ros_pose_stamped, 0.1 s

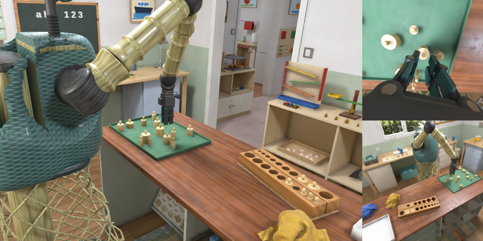R 590 55 143, -1 -1 -100, -21 -98 2, 24. Base. Camera -284 -1191 727, 57 74 -36, 80 -60 3
pose: {position: {x: 0.5902, y: 0.0550, z: 0.1432}, orientation: {x: 0.995, y: -0.104, z: -0.003, w: 0.008}}
gripper: {position: 0.0240}
base: {forward: 0.0000, left: 0.0000, turn_left: 0.000}

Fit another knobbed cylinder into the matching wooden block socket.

pose: {position: {x: 0.5797, y: 0.1062, z: 0.1437}, orientation: {x: 0.995, y: -0.104, z: -0.003, w: 0.005}}
